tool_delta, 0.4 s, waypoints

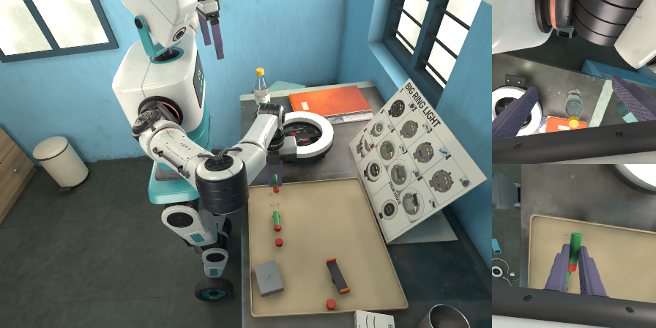R 12 709 606, 0 100 0, 100 0 2, 16. L -170 447 1036, 0 100 0, -41 0 91, 128. Base. Camera 789, -8 71 70, 99 11 0

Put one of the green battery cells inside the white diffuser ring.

R618564466500500495484 L500500500 B500500500
